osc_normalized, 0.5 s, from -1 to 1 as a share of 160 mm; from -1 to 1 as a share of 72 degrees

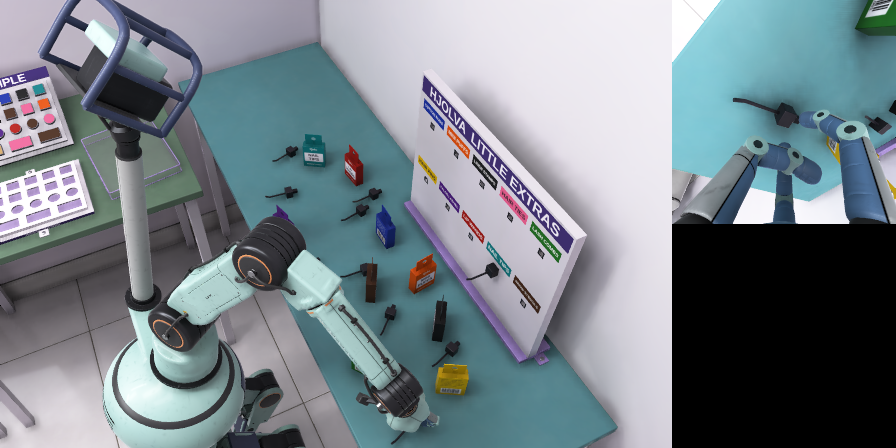R 332 -362 871, 25 9 -97, 91 33 26, 40, tips 0 28 102, 25 14 147, -24 15 146. Base. Camera -35 -839 2231, 26 59 -76, 91 -42 -2

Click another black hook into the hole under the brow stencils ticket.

[-0.052, 0.000, -0.192, 0.000, 0.000, 0.007, 0.43, 0.000, 0.000, 0.000, 0.000, 0.000, 0.000, 0.000, 0.000, 0.000, 0.000, 0.000, 0.000]
